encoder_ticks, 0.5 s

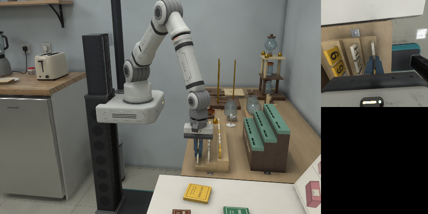R joints 47 42 112 0 26 -137, 395 -361 43, 0 0 -100, -100 0 0, 5. Torso joints 541. Base. Camera 445 -1396 577, -18 93 -31, 98 18 -3
2583,2526,3323,2043,2341,492,5,541,0,0,2048

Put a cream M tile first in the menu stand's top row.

2571,2430,3325,2044,2435,502,0,541,0,0,2048
